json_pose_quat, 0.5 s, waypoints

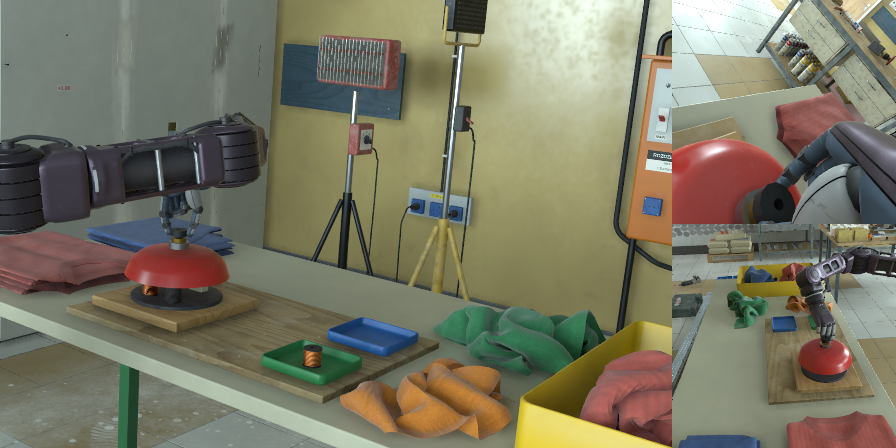R 535 -26 156, 0 1 -100, -33 94 1, 14, tips 12 21 104, 14 57 106, 6 37 53, -8 35 48, -18 35 43. Base. Camera -644 -1062 505, 84 51 -20, 53 -84 7
{"arm": {"position": [0.535, -0.026, 0.156], "rotation": [0.001, 0.168, -0.986, -0.003], "gripper": 0.014, "thumb": [0.012, 0.021, 0.104], "index": [0.014, 0.057, 0.106], "middle": [0.006, 0.037, 0.053], "ring": [-0.008, 0.035, 0.048], "little": [-0.018, 0.035, 0.043]}, "base": [0.000, 0.000, 0.000]}

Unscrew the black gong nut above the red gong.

{"arm": {"position": [0.536, -0.026, 0.156], "rotation": [0.001, 0.240, -0.971, 0.002], "gripper": 0.000, "thumb": [0.015, 0.037, 0.100], "index": [0.016, 0.036, 0.099], "ring": [-0.008, 0.036, 0.047]}}
